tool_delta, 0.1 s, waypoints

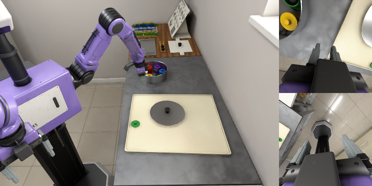R -328 488 292, 0 100 0, -67 0 -74, 94. L -16 759 1029, 14 99 1, 10 0 -100, 32. Base. Camera 857, -4 64 77, 100 6 0

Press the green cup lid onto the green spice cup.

R500500500500500500500 L495520502498501515500 B500500500
